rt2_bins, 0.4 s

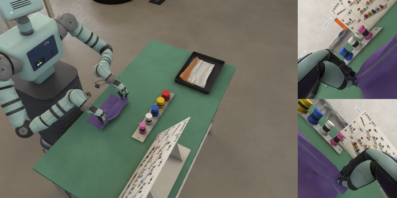R 510 -83 61, 32 0 -95, 95 0 32, 1, tips 13 24 105, 18 37 104, 3 38 105. L 512 116 63, 32 0 -95, -95 0 -32, 0, tips 13 -27 105, 18 -38 104, 3 -39 104. Base. Camera 1078 -609 1103, -31 57 -76, 88 48 0

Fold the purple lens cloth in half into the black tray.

0 115 128 124 127 109 130 255 128 128 128 128 128 128 128 128 128 113 129 124 128 112 131 255 128 128 128 128 128 128 128 128 128 128 128 128
